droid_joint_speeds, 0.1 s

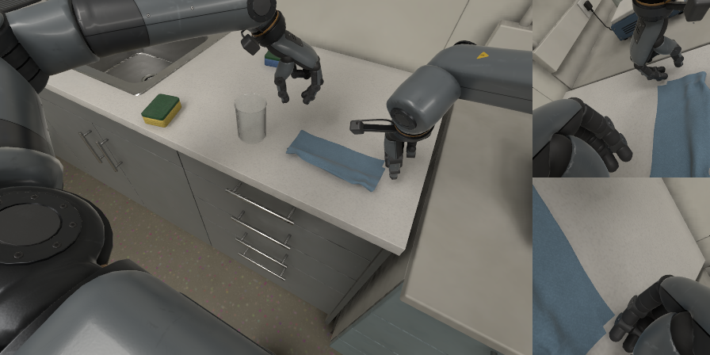R joints 101 36 -101 79 -99 63 -129, 591 -7 31, -13 -29 -95, 96 21 -20, 23, tips 17 27 124, 25 66 125, 6 66 125, -13 40 67. L joints 61 83 -54 109 104 -56 -16, 588 237 126, 0 2 -100, -60 80 1, 28, tips 17 -24 123, 26 -69 125, 6 -69 124, -13 -40 66. Torso joints 651. Camera 115 38 489, 53 31 -79, 50 -87 0

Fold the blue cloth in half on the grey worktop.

[-0.01, -0.03, -0.02, 0.05, -0.04, -0.01, 0.09, 0.77, 0.000, 0.000, 0.000, 0.000, 0.000, 0.000, 0.000, 0.000, 0.000, 0.000, 0.000, 0.000, 0.00, 0.01, 0.00, 0.02, 0.00, 0.00, 0.01, 0.71, 0.000, 0.000, 0.000, 0.000, 0.000, 0.000, 0.000, 0.000, 0.000, 0.000, 0.000, 0.000, 0.000]
